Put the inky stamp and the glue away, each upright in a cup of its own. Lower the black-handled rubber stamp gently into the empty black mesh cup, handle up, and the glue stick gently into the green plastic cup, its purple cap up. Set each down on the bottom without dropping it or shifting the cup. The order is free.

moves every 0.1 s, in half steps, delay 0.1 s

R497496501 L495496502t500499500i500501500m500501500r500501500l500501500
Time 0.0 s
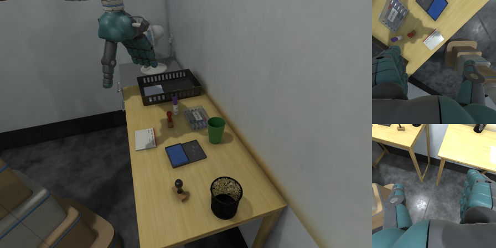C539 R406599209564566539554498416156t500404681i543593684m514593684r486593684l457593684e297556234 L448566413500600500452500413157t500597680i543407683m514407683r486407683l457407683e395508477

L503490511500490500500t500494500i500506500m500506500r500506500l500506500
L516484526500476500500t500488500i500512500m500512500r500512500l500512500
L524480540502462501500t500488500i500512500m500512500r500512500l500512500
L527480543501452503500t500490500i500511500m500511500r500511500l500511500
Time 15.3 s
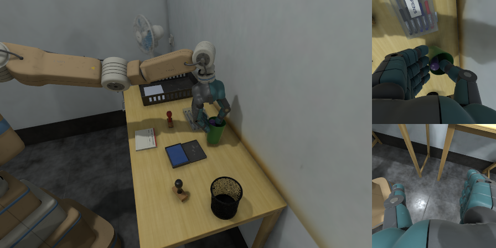C539 R406654210564566539554498416156t500404681i543593684m514593684r486593684l457593684e295611232 L522621410512599501599488503028t500528681i543475684m514475684r486475684l457475684e433572422

L495472502t500504499r500496499
L495480502t500501499
Lt500499500
Lt500499500r500500499
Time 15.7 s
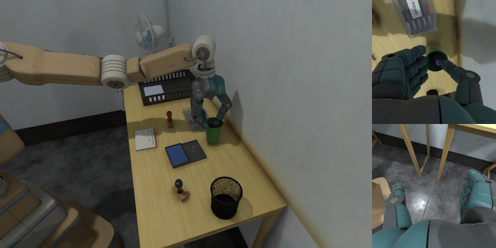C539 R405654209564566539554498416156t500404681i543593684m514593684r486593684l457593684e295611232 L521617410512599501599488503038t500533680i543470684m514470684r486470684l457470684e433570422

hold
hold
hold
L496496498
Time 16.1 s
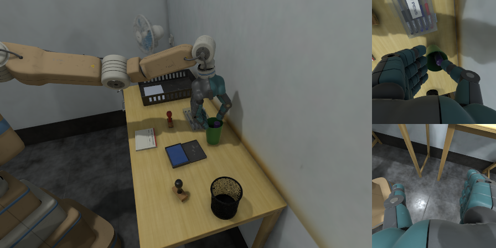C539 R406654210564566539554498416156t500404681i543593684m514593684r486593684l457593684e295611232 L521617410512599501599488503037t500533680i543470684m514470684r486470684l457470684e433570422

hold
L496494498
hold
hold
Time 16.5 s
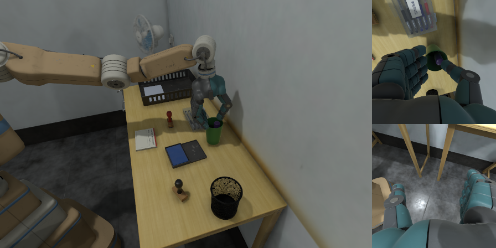C539 R406654210564566539554498416156t500404681i543593684m514593684r486593684l457593684e295611232 L522617409512599501599488503037t500533680i543470684m514470684r486470684l457470684e433570421

hold
L497494501502498496500t500502500i500498500m500498500r500498500l500498500
L498490499502494492500t500507500i500493500m500493500r500493500l500493500
L498488499502492492500t500513500i500488500m500488500r500488500l500488500
L497488501502492492500t500517500i500484500m500484500r500484500l500484500
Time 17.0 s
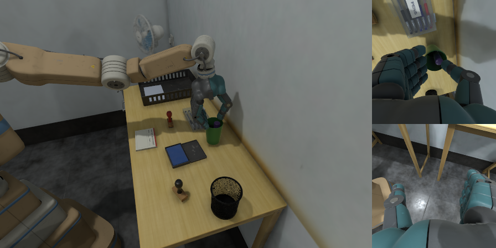C539 R406654210564566539554498416156t500404681i543593684m514593684r486593684l457593684e295611232 L522616409515599502599485505040t500534680i543468684m514468684r486468684l457468684e433571422

L497488501502494492500t500519500i500482500m500482500r500482500l500482500
L498488499500494491500t500515500
L498488499499492493500
L498488499499492493500
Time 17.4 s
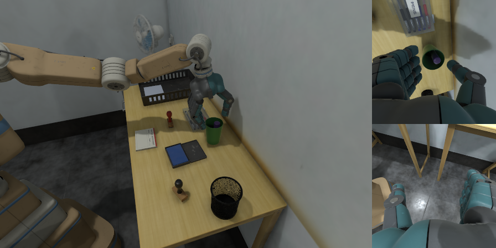C539 R406654210564566539554498416156t500404681i543593684m514593684r486593684l457593684e295611232 L522614409521598504597479510077t500551681i543449684m514449684r486449684l457449684e431574425

L500488500502494492500
L500490500502494492500
L498490499500494491500
L498488499500492491500
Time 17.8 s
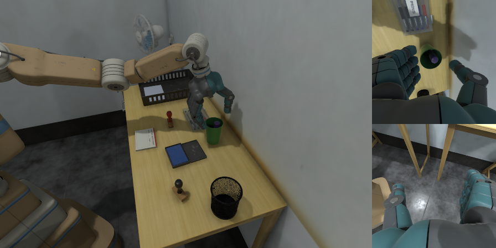C539 R406654209564566539554498416156t500404681i543593684m514593684r486593684l457593684e295611232 L523613409526596506595473515084t500556681i543447684m514447684r486447684l457447684e430575427

L498488499499492493500
L500488500501494494500
hold
hold
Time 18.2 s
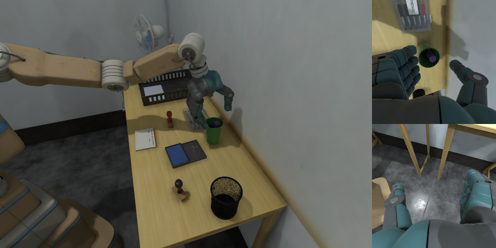C539 R406654210564566539554498416156t500404681i543593684m514593684r486593684l457593684e295611232 L524611409531595507593468520084t500556681i543447684m514447684r486447684l457447684e429577429

L496496500498500499500
hold
hold
hold
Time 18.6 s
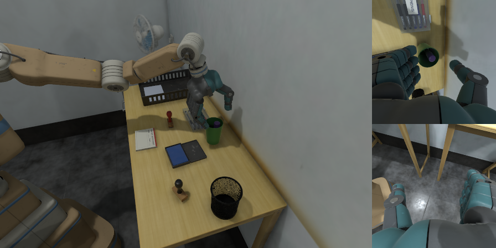C539 R406654209564566539554498416156t500404681i543593684m514593684r486593684l457593684e295611232 L524611409532595507592467520084t500556681i543447684m514447684r486447684l457447684e429577429

hold
L497496501
L499496502
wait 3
L494508499
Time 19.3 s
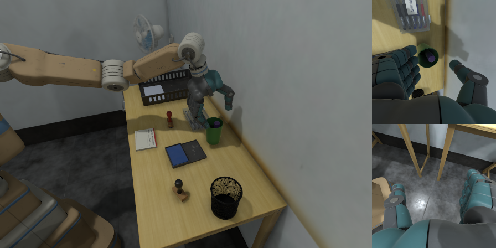C539 R406654210564566539554498416156t500404681i543593684m514593684r486593684l457593684e295611232 L524611409532595507592467520084t500556681i543447684m514447684r486447684l457447684e429577429

L494522499
L496536500
L497542501
L498546499
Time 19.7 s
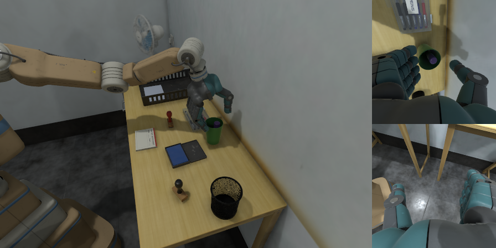C539 R405654210564566539554498416156t500404681i543593684m514593684r486593684l457593684e295611232 L524616409532595507592467520084t500556681i543447684m514447684r486447684l457447684e428579429

L499546502
L501546503501500498500
L502542501
L504532502
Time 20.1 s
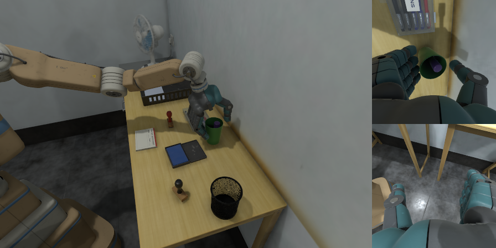C539 R406654210564566539554498416156t500404681i543593684m514593684r486593684l457593684e295611232 L524626409532594507592467520084t500556681i543447684m514447684r486447684l457447684e426584429

L507520504
L506506501
L504498500
L504496502
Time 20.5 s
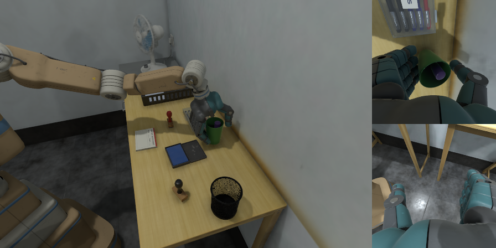C539 R406654210564566539554498416156t500404681i543593684m514593684r486593684l457593684e295611232 L526632410532594507592467520084t500556681i543447684m514447684r486447684l457447684e426585427

L503496504
L504494502
L504494502
L502496501
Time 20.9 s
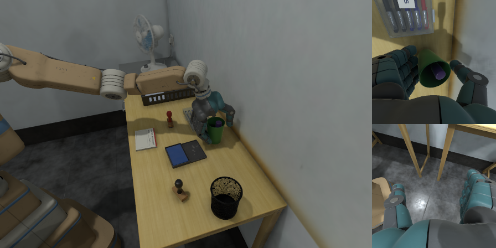C539 R406654210564566539554498416156t500404681i543593684m514593684r486593684l457593684e295611232 L528632410532594507592467520084t500556681i543447684m514447684r486447684l457447684e427584426

L500494500
L494486499
L487476500
L487458500
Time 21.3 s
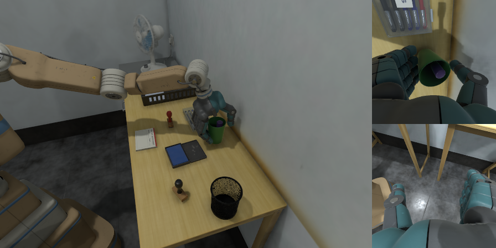C539 R406654209564566539554498416156t500404681i543593684m514593684r486593684l457593684e295611232 L528631410532594507592467520084t500556681i543447684m514447684r486447684l457447684e427584425

L489444499
L492432498
L492432498
L494434499
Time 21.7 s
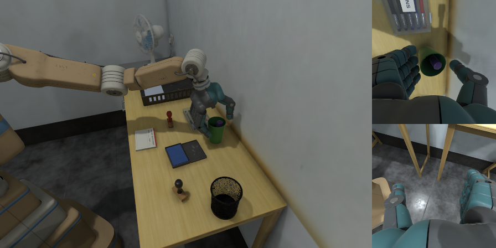C539 R405654210564566539554498416156t500404681i543593684m514593684r486593684l457593684e295611232 L527621410533594507592467520084t500556681i543447684m514447684r486447684l457447684e428581428

L496440500
L496462500
hold
hold
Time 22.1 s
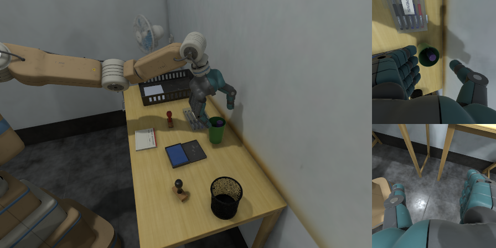C539 R406654209564566539554498416156t500404681i543593684m514593684r486593684l457593684e295611232 L526610410532594507592467520084t500556681i543447684m514447684r486447684l457447684e430576427

hold
L496476500t500498500i500502500m500502500r500502500l500502500
L494460495498498499500t500492500i500508500m500508500r500508500l500508500
L484458469494490499500t500488500i500512500m500512500r500512500l500512500
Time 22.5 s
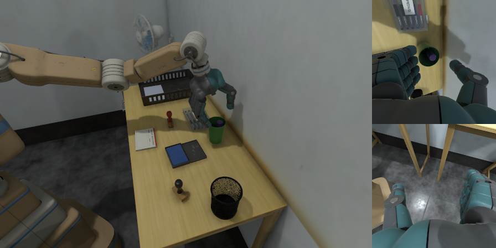C539 R406654210564566539554498416156t500404681i543593684m514593684r486593684l457593684e295611232 L526609410532594507592467520084t500556681i543447684m514447684r486447684l457447684e430575427

L471476440488480498500t500488500i500512500m500512500r500512500l500512500
L459498409478472500500t500488500i500512500m500512500r500512500l500512500
L453516395470466505500t500488499i500513499m500513499r500513499l500513499
L456522394463464515500t500488499i500506499m500506499r500506499l500506499
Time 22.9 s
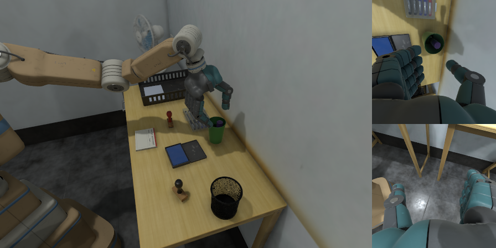C539 R405654209564566539554498416156t500404681i543593684m514593684r486593684l457593684e295611232 L521604398533594502588469535060t500545681i543460684m514460684r486460684l457460684e430577425

L458520399458464523500t500495500i500506500m500506500r500506500l500506500
L462518408455466531500t500495500i500503500m500503500r500503500l500503500
L466516414456470536500t500499500i500501500m500501500r500501500l500501500
L467516420456474540500t500498500i500501500m500501500r500501500l500501500
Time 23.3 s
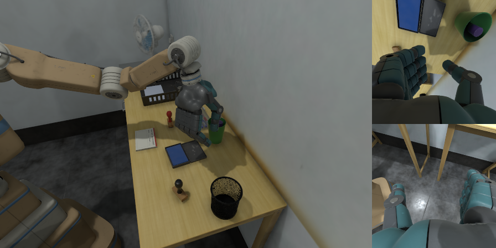C539 R406654209564566539554498416156t500404681i543593684m514593684r486593684l457593684e295611232 L512609376520596483577495563042t500537680i543469684m514469684r486469684l457469684e430580419

L468516423458478541500t500499500
L468516423462480543500t500498500
L468518423464484542500i500501500m500501500r500501500l500501500
L473514434475490530500t500499500
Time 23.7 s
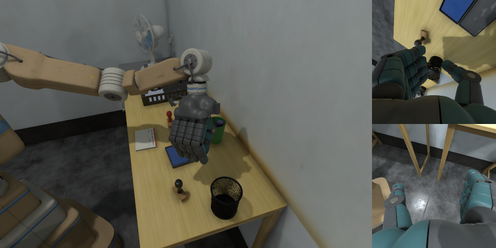C539 R405654209564566539554498416156t500404681i543593684m514593684r486593684l457593684e295611232 L505613358496590457560537571040t500535680i543469684m514469684r486469684l457469684e432578413

L478510452487494516500t500499500
L485502477495498506500
hold
L496496503
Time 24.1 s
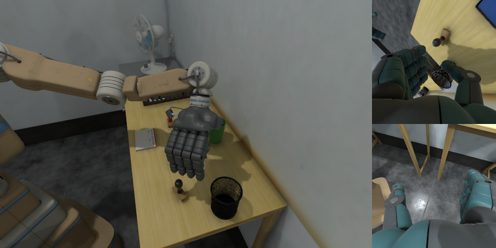C539 R405654209564566539554498416156t500404681i543593684m514593684r486593684l457593684e295611232 L500616347485583446549554569039t500534680i543470684m514470684r486470684l457470684e433579407

hold
L496498503
L486508506
L474520511
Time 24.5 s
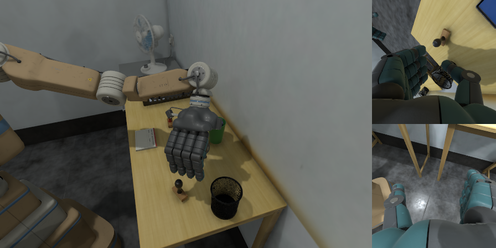C539 R405654209564566539554498416156t500404681i543593684m514593684r486593684l457593684e295611232 L500616347485583446549554568039t500534680i543470684m514470684r486470684l457470684e433579407

L466534514
L462542512
L465548502
L472548492
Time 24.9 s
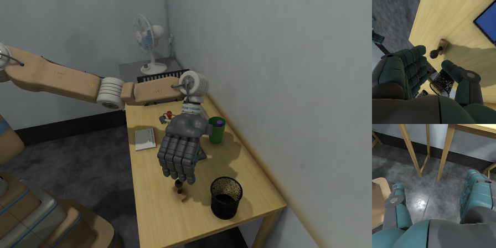C539 R405654209564566539554498416156t500404681i543593684m514593684r486593684l457593684e295611232 L493625349485583446549554569038t500534680i543470684m514470684r486470684l457470684e428588414

L481538485
L489528486
L494512490
hold
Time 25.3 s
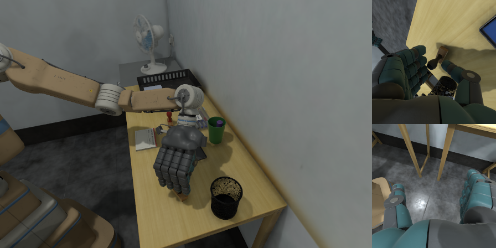C539 R405654209564566539554498416156t500404681i543593684m514593684r486593684l457593684e295611232 L490633346485583446549554568038t500534680i543470684m514470684r486470684l457470684e425594414

hold
R497496501
Lt500498500i500503500m500503500r500503500l500503500
Lt500492500i500508500m500508500r500508500l500508500
Lt500488500i500511500m500511500r500511500l500511500
Lt500499500i500501500m500501500r500501500l500501500
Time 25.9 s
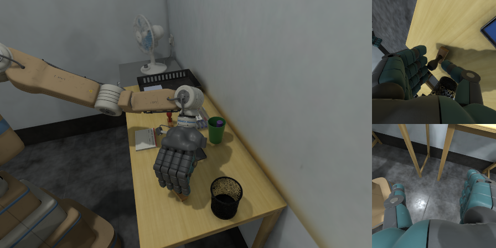C539 R405654209564566539554498416156t500404681i543593684m514593684r486593684l457593684e295611232 L490633346485583446549554568034t500532680i543473684m514473684r486473684l457473684e425594413

Lt500496499i500501499m500501499r500501499l500501499
Lt500497500i500504500m500504500r500504500l500504500
Lt500496500i500505500m500505500r500505500l500505500
Lt500496500
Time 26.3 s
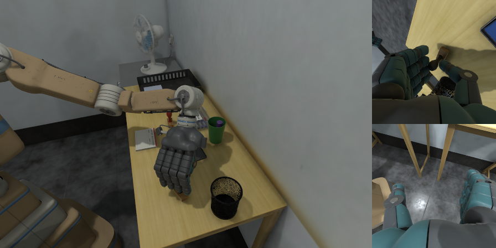C539 R405654209564566539554498416156t500404681i543593684m514593684r486593684l457593684e295611232 L490633346485583446549554568023t500527680i543478683m514478683r486478683l457478683e425594413

Lt500499500i500499500m500499500r500499500l500499500
Lt500496498i500500499m500499499r500499499l500500499
Lt500494498i500501499m500501499r500501499l500501499
hold
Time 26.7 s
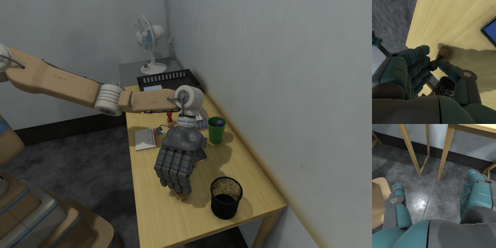C539 R405654209564566539554498416156t500404681i543593684m514593684r486593684l457593684e295611232 L490633346485583446549554568021t500525680i543479684m514479684r486479684l457479684e425594413

Lt500494498i500503499m500503499r500503499l500503499
L497494501
hold
hold
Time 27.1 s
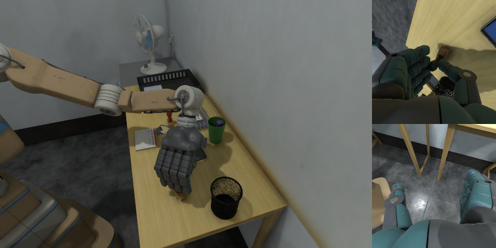C539 R405654209564566539554498416156t500404681i543593684m514593684r486593684l457593684e295611232 L490633346485583446549554568019t500524679i543480683m514480683r486480683l457480683e425594413

hold
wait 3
L496480503
L496458503501500498500
L497432501503504495500
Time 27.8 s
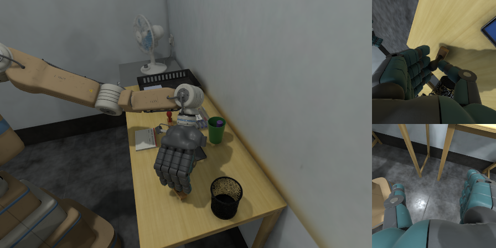C539 R405654209564566539554498416156t500404681i543593684m514593684r486593684l457593684e295611232 L490632346485583446549554568019t500524679i543480683m514480683r486480683l457480683e425594414

L498416499506508488500
L502414496513518475500
L505424494519528463500
L513432489521536459500
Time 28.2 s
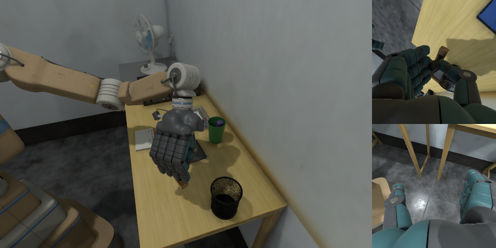C539 R405654209564566539554498416156t500404681i543593684m514593684r486593684l457593684e295611232 L491614346492588453562541566019t500524679i543480683m514480683r486480683l457480683e428589413

L519440485523538460500
L529448483524540463500
L537456481524542467500
L546466477524544472500
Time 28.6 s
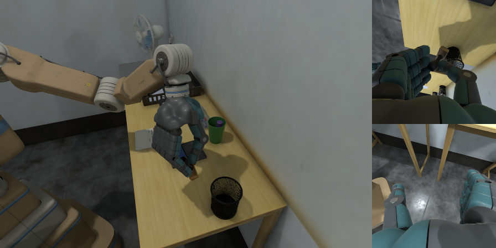C539 R405654209564566539554498416156t500404681i543593684m514593684r486593684l457593684e295611232 L497602342507594468587510549019t500524679i543480683m514480683r486480683l457480683e431583404

L556476475525544473500
L564486472524544476500
L567492472519542481500
L558496476514530487500
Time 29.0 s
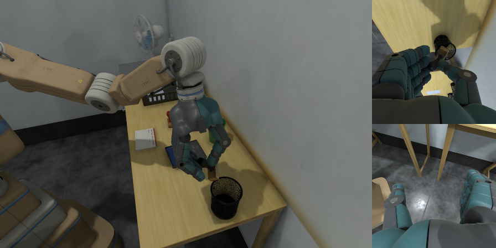C539 R405654209564566539554498416156t500404681i543593684m514593684r486593684l457593684e295611232 L510598336515597481598488516019t500524679i543480683m514480683r486480683l457480683e434572388

L542500484506516492500
L522500493
L506500501499500497500
Lt500497500i500502500l500502500
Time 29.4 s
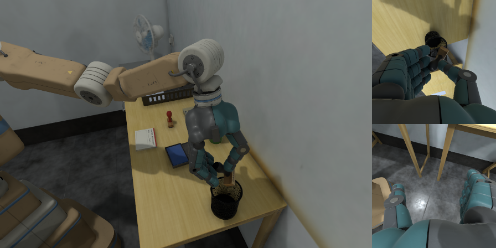C539 R405654209564566539554498416156t500404681i543593684m514593684r486593684l457593684e295611232 L518598333517597484599483504019t500524679i543480683m514480683r486480683l457480683e435559379

Lt500498500i500501500m500502500r500502500l500501500
L494502503
L487516502t500497499
L481534501t500496499i500502500l500502500
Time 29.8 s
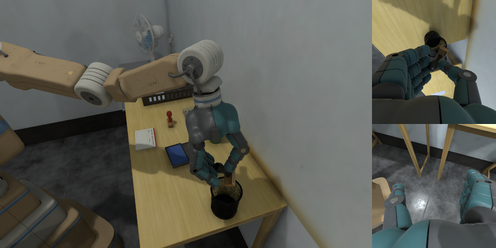C539 R405654209564566539554498416156t500404681i543593684m514593684r486593684l457593684e295611232 L518599333518597484598483504019t500525680i543480683m514480683r486480683l457480683e435560379

L484552501
L492558503
L495552504500500500500
L495538504
